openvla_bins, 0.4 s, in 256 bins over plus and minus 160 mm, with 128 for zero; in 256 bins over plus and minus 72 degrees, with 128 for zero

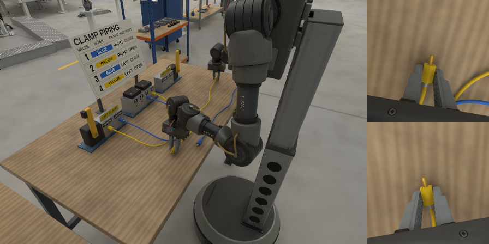R 225 -301 1518, 8 65 76, 94 21 -28, 18. L -41 116 985, -10 88 46, -87 -30 39, 18. Base. Camera 1572, 0 -79 -61

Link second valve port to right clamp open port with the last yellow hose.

119 116 117 128 128 128 0 124 110 125 128 128 128 0 128 128 128
